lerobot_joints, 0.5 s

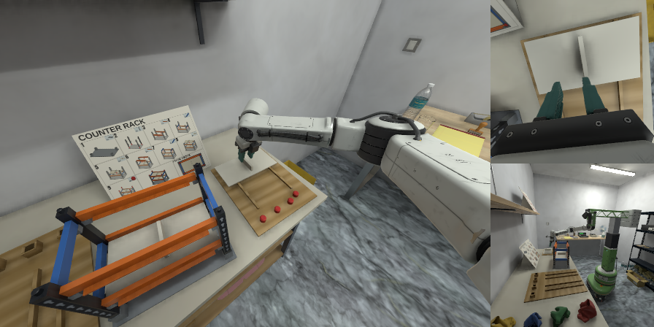R joints 57 77 -97 89 69 -73 -140, 941 -186 124, 24 -2 -97, -8 -100 0, 36. Torso joints 483. Base. Head -37 43. Camera 508 145 590, 58 -44 -68, -60 -80 0
{"j1.pos": 56.5, "j2.pos": 77.3, "j3.pos": -96.5, "j4.pos": 88.8, "j5.pos": 68.7, "j6.pos": -72.6, "j7.pos": -140.1, "grip.pos": 38, "t1.pos": 483.2, "forward.pos": 0.0, "left.pos": 0.0, "turn_left.pos": 0.0, "pan.pos": -37.2, "tilt.pos": 43.0}

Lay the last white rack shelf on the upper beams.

{"j1.pos": 52.8, "j2.pos": 74.6, "j3.pos": -96.1, "j4.pos": 75.8, "j5.pos": 68.0, "j6.pos": -65.8, "j7.pos": -149.0, "grip.pos": 38, "t1.pos": 483.2, "forward.pos": 0.0, "left.pos": 0.1, "turn_left.pos": 0.0, "pan.pos": -37.3, "tilt.pos": 42.8}
